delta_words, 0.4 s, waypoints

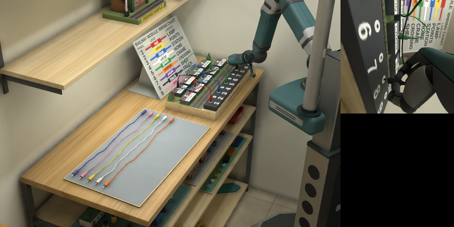R 339 1194 2423, 19 67 71, -94 -8 33, 0, tips 17 35 106, 19 56 108, 6 45 63. Base. Camera 2102, 0 52 85, 100 0 0

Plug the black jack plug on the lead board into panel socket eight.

R right 2 down 9 near 2 tipnear 5 cw 3 tipleft 1 close 1t503519488i504483488m500500500 B500500500
